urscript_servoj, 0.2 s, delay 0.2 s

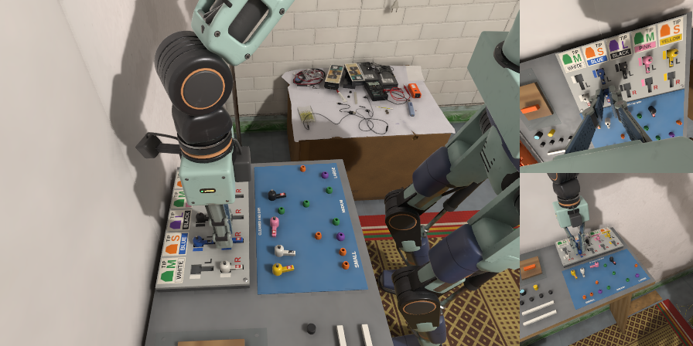R joints -29 52 2 82 -3 47 23, 533 288 41, 0 -1 -100, 16 -99 1, 14. Torso joints 408. Base. Camera 416 611 514, 11 -69 -72, -99 -13 -4
servoj([-0.4976, 0.9002, 0.0380, 1.4318, -0.0486, 0.8144, 0.3972])
rq_move(230)
set_torso([0.408])
set_base([0.000, 0.000, 0.0000])

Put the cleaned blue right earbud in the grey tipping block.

servoj([-0.4980, 0.9101, 0.0375, 1.4292, -0.0490, 0.8074, 0.3974])
rq_move(237)
